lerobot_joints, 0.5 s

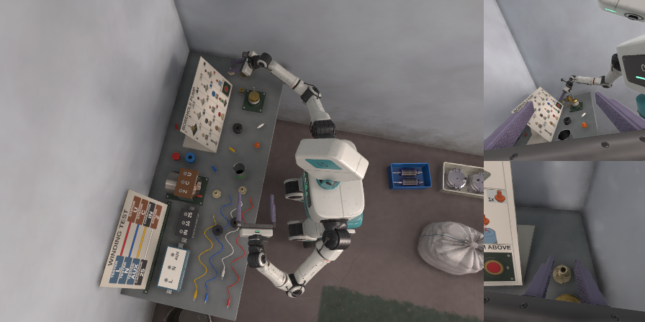R joints -3 53 39 77 -127 61 -13, 463 -751 55, 69 -30 -66, -39 -92 0, 42. L joints 40 36 -10 119 -60 71 -43, 373 52 354, -5 -100 -7, -97 6 -21, 128. Torso joints 298. Base. Camera 378 350 1912, 3 -28 -96, -100 5 -4
{"right_j1.pos": -2.7, "right_j2.pos": 52.9, "right_j3.pos": 39.0, "right_j4.pos": 77.0, "right_j5.pos": -126.5, "right_j6.pos": 60.9, "right_j7.pos": -13.3, "right_grip.pos": 33, "left_j1.pos": 40.1, "left_j2.pos": 36.2, "left_j3.pos": -9.8, "left_j4.pos": 118.8, "left_j5.pos": -60.1, "left_j6.pos": 70.9, "left_j7.pos": -43.3, "left_grip.pos": 100, "t1.pos": 298.0, "forward.pos": 0.0, "left.pos": 0.0, "turn_left.pos": 0.0}

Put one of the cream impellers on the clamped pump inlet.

{"right_j1.pos": -1.2, "right_j2.pos": 52.6, "right_j3.pos": 35.6, "right_j4.pos": 74.7, "right_j5.pos": -128.4, "right_j6.pos": 59.4, "right_j7.pos": -11.3, "right_grip.pos": 33, "left_j1.pos": 40.1, "left_j2.pos": 36.2, "left_j3.pos": -9.8, "left_j4.pos": 118.7, "left_j5.pos": -60.1, "left_j6.pos": 70.9, "left_j7.pos": -43.3, "left_grip.pos": 100, "t1.pos": 298.0, "forward.pos": 0.0, "left.pos": 0.0, "turn_left.pos": 0.0}
